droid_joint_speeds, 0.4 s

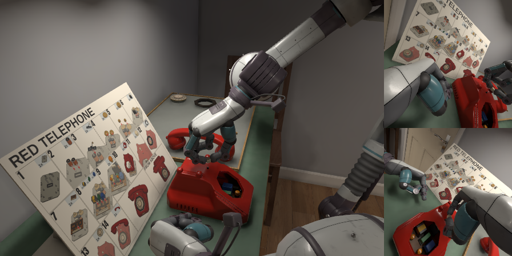R joints 56 25 -56 110 10 -93 64, 686 -17 114, 7 -1 -100, 99 -14 7, 0, tips 24 43 130, 28 72 133, 9 54 81. L joints 61 24 -41 50 113 -71 -15, 774 87 48, -52 -74 -41, -84 54 8, 0, tips 29 -53 100, 26 -59 153, 8 -54 93. Torso joints 523. Base. Camera 924 523 503, -31 -84 -44, -94 34 1

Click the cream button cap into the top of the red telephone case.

[-0.03, 0.00, -0.01, -0.03, -0.03, 0.04, 0.01, 1.00, 0.000, 0.000, 0.000, 0.000, 0.000, 0.000, 0.000, 0.000, 0.000, 0.00, 0.00, 0.00, 0.00, 0.00, 0.00, 0.00, 1.00, 0.000, 0.000, 0.000, 0.000, 0.000, 0.000, 0.000, 0.000, 0.000, 0.000, 0.000, 0.000, 0.000]
